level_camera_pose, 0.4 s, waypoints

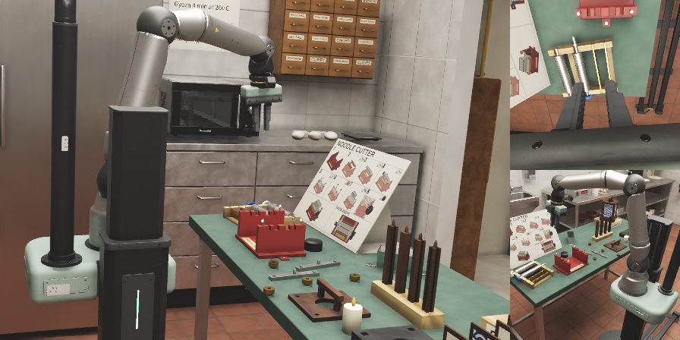R 34 234 1941, 7 99 12, -92 11 -38, 22. Camera 1407, 1 18 98, 100 -7 0
R509559735507599512408511462022

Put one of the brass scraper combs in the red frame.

R508572742498598521404492528022
